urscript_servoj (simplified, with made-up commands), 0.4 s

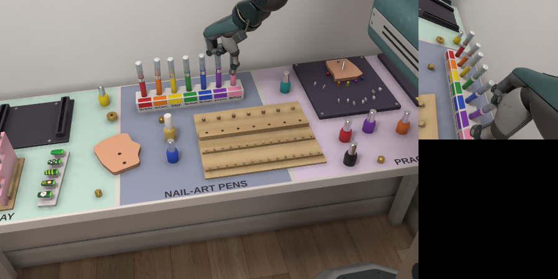R joints -40 62 108 -28 0, 457 355 108, 2 1 -100, 76 65 2, 13, tips 13 14 125, 21 41 64, 6 42 66. Torso joints 826. Base. Camera -391 500 674, 72 -9 -68, -17 -98 -5
servoj([-0.7013, 1.0832, 1.8858, -0.4952, -0.0013])
rq_move(220)
set_thumb([0.013, 0.014, 0.125])
set_index([0.021, 0.041, 0.064])
set_middle([0.006, 0.042, 0.066])
set_torso([0.826])
set_base([0.000, 0.000, 0.0000])

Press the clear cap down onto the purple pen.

servoj([-0.7112, 1.1381, 1.8522, -0.4909, -0.0005])
set_thumb([0.013, 0.013, 0.125])
set_middle([0.006, 0.042, 0.067])
set_torso([0.825])
